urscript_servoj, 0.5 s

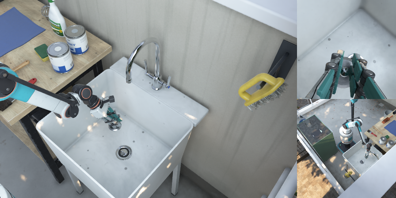R joints -2 47 151 -28 74 64, 698 -88 759, 30 -44 -85, -84 -54 -1, 19. Torso joints 20. Camera 184 -742 1993, 47 40 -79, 65 -76 0
servoj([-0.0392, 0.8238, 2.6373, -0.4950, 1.2855, 1.1135])
rq_move(215)
set_torso([0.020])

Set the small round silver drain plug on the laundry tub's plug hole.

servoj([0.0365, 1.0506, 2.7943, -0.5169, 1.3350, 1.1894])
rq_move(255)
